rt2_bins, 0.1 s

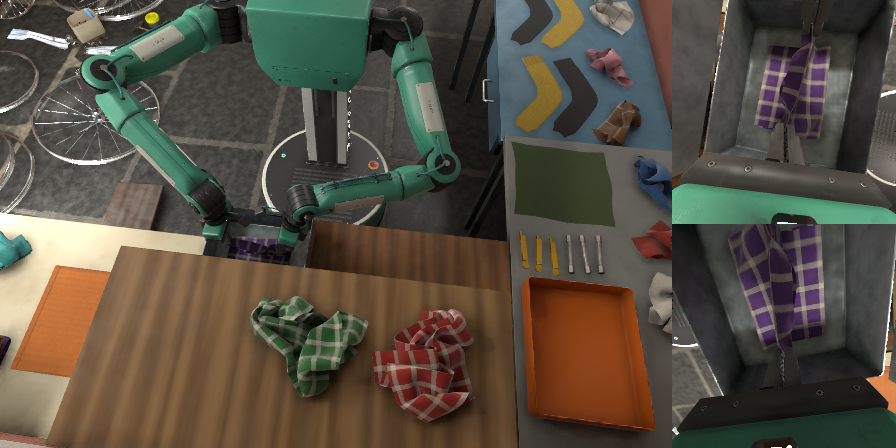R 627 -171 90, 4 3 -100, 100 -1 3, 3. L 639 -12 102, 18 -33 -93, -98 -1 -19, 3. Base. Camera 1161 226 1277, -46 -7 -88, -14 99 -1

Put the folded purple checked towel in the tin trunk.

0 133 129 123 128 129 128 249 134 128 123 131 125 129 243 128 128 128
